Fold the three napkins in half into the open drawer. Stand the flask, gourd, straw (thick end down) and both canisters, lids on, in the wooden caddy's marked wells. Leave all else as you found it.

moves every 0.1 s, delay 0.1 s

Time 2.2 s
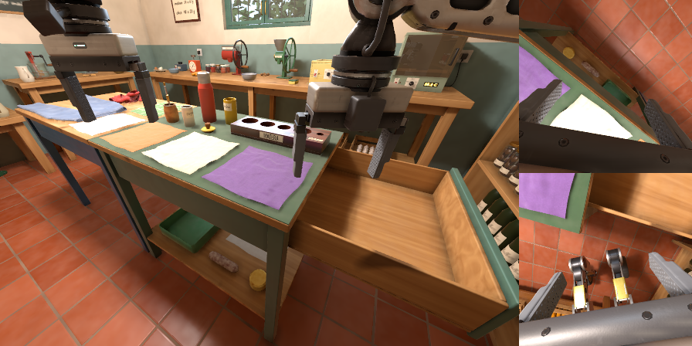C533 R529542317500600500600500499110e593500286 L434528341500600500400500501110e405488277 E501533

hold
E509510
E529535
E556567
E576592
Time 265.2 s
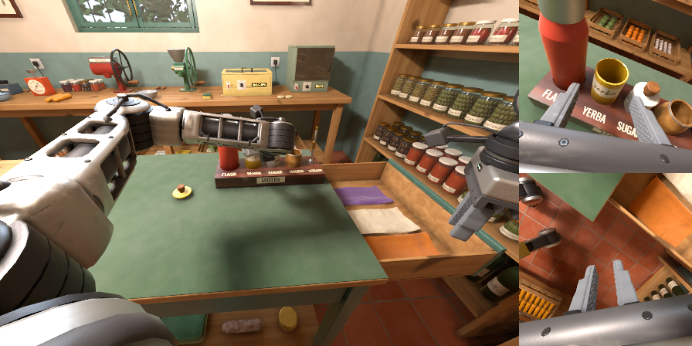C534 R583566307502600498559500581022e604507239 L495572392474553580595500531067e439531337 E535534

L486501476498503500495
L482502472497504499500
L480504474497504499495
L476506478497503499500
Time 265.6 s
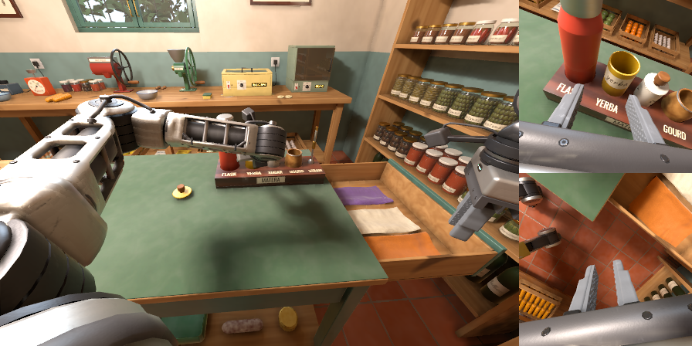C534 R583566307502600498559500581022e604507239 L490572383478556580596500527057e431531335 E535534

L472508482497501500495
L470510487498501500500
L469511491498501500497
L468512492498501500500
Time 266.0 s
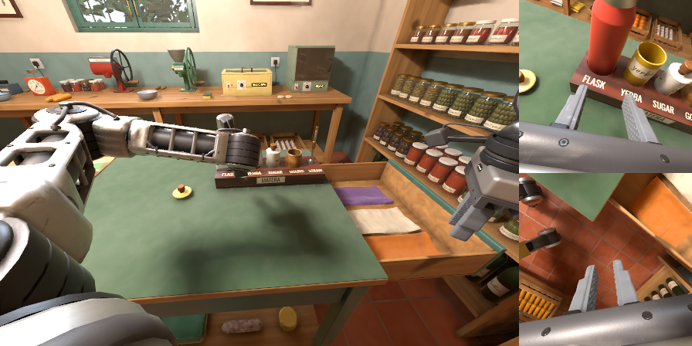C534 R583566307502600498559500581022e604507239 L479575375481559579597500524047e418533329 E535534

L468511492498501500500
L468511491498501499500
L468511492498501499500
L468511492498500500500
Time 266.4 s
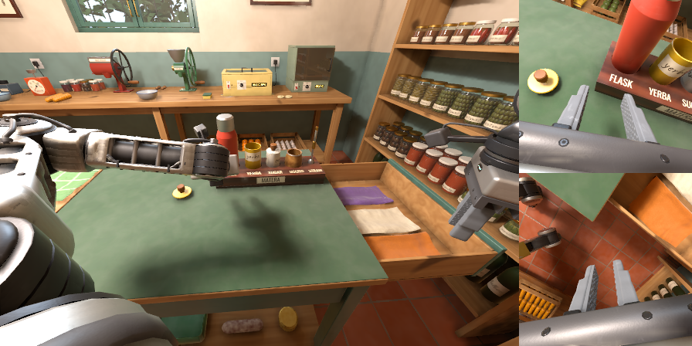C534 R583566307502600498559500581022e604507239 L465580371483561577598500522044e404535319 E535534

L468510492498500500500
L468510492
L468510493499501500500e477502464
L468510494e480502463
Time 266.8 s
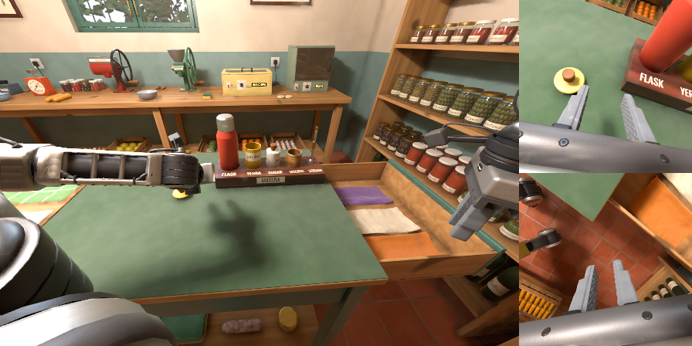C534 R583566307502600498559500581022e604507239 L451584368483563576598500522044e393535305 E535534

L468510496499500500500e484502466
L474511500e490500476
L481512504e495499487
L489511507e498499496
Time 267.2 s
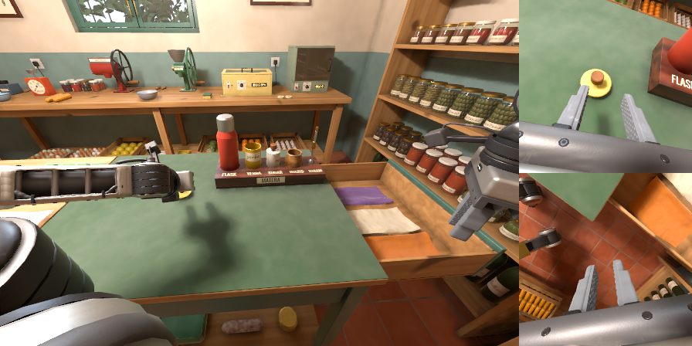C534 R583566307502600498559500581022e604507239 L438589366484564575598500521044e386536291 E535534

L495508508e501501502
L498504505
L500501502
hold
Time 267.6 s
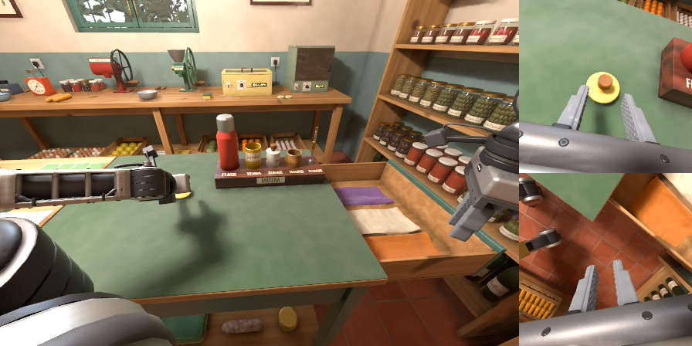C534 R583566307502600498559500581022e604507239 L435593369484564575598500521044e385536290 E535534

hold
L499503503
L499505506
L498508509
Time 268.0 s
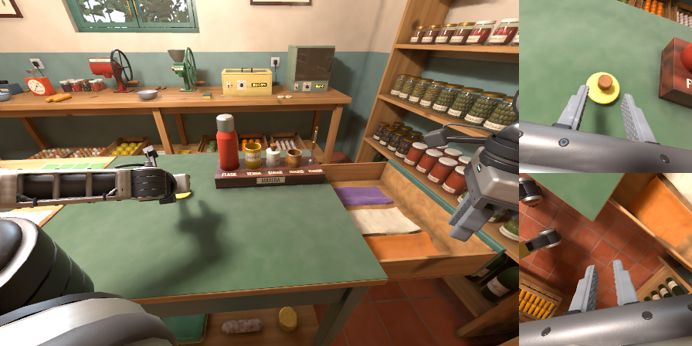C534 R583566307502600498559500581022e604507239 L435593369484564575598500521044e386536291 E535534

L497511511499499499500
L497512512
L498511513500500500500
L497511513
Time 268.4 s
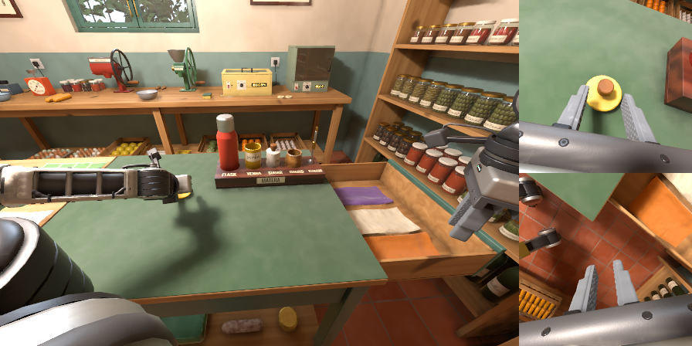C534 R583566307502600498559500581022e604507239 L433598374484565574598500522044e387536295 E535534

L497511512
L498509510
L499506508
L499503504
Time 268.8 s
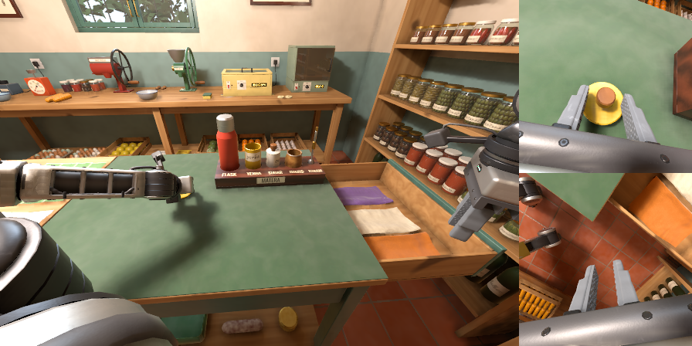C534 R583566307502600498559500581022e604507239 L432602379483565575598500522044e389536299 E535534

hold
hold
hold
L500500500500500500460
